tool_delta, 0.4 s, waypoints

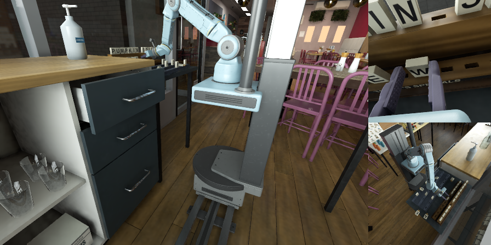R -291 105 1418, -85 35 39, 42 -1 91, 37. Base. Camera 982, 1 42 91, 100 -3 0

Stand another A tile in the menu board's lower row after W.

R501579470465477534500 B500500500
